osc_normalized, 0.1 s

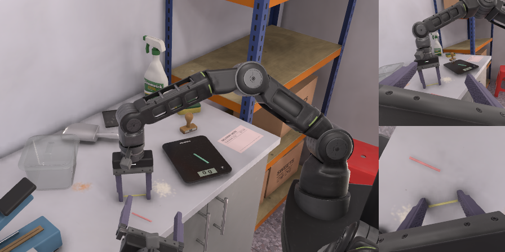R 615 -84 13, -2 5 -100, 97 23 -1, 69. L 525 127 172, 8 -99 -7, -93 -5 -36, 110. Camera 412 804 861, 5 -83 -55, -100 -8 4

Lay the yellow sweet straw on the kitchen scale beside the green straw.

[-0.001, 0.003, 0.002, 0.000, 0.000, 0.000, -0.20, 0.000, 0.000, 0.000, 0.000, 0.000, 0.000, -1.00]
